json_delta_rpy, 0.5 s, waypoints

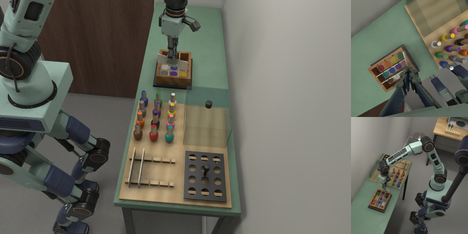R 474 209 135, 0 0 -100, -30 -95 0, 2. Camera 482 -634 779, 2 65 -76, 100 5 7

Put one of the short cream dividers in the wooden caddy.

{"arm": {"position": {"x": 9.1, "y": 104.9, "z": -13.0}, "rotation": {"roll": 0.3, "pitch": 0.0, "yaw": 15.9}, "grip": 0.00}}
